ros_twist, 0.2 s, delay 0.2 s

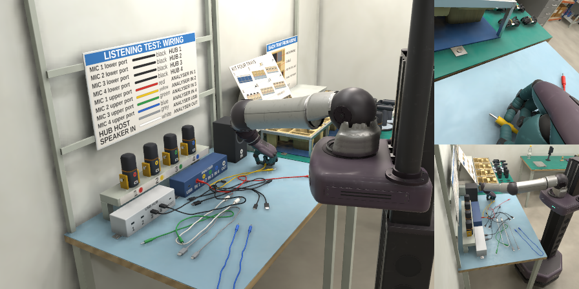R 373 -534 1, 10 -15 -98, -98 -18 -7, 0, tips 18 35 106, 19 54 108, 6 44 68, -10 40 60, -21 39 54. Base. Camera 93 1106 729, 27 -90 -35, -96 -27 -4

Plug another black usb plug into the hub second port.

twist: {linear: {x: -0.002, y: 0.000, z: 0.052}, angular: {x: 0.00, y: 0.00, z: 0.00}}
gripper: {position: 0.000}
thumb: {thumb_x: 0.000, thumb_y: 0.000, thumb_z: 0.000}
index: {index_x: 0.000, index_y: 0.000, index_z: 0.000}
middle: {middle_x: 0.000, middle_y: 0.003, middle_z: -0.005}
ring: {ring_x: 0.000, ring_y: 0.005, ring_z: -0.006}
little: {little_x: -0.001, little_y: 0.002, little_z: -0.006}
cmd_vel: {linear: {x: 0.000, y: 0.000}, angular: {z: 0.00}}
